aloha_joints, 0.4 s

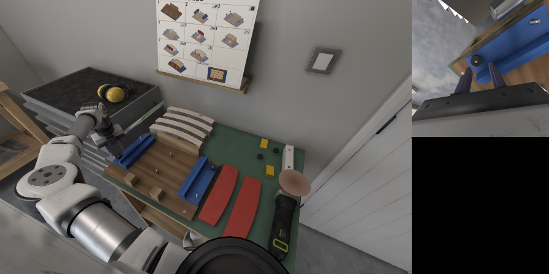R joints -90 94 104 56 79 80 152, 544 596 88, 0 0 -100, 90 -44 0, 38. Torso joints 669. Base. Head 22 45. Camera 245 30 663, 66 27 -71, 37 -93 0
[-1.571, 1.636, 1.819, 0.974, 1.376, 1.402, 2.650, 0.35, 0.669, 0.000, 0.000, 0.000, 0.384, 0.784]

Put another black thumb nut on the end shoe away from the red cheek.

[-1.620, 1.717, 1.794, 1.290, 1.367, 1.398, 2.384, 0.35, 0.669, 0.000, 0.000, 0.000, 0.382, 0.784]
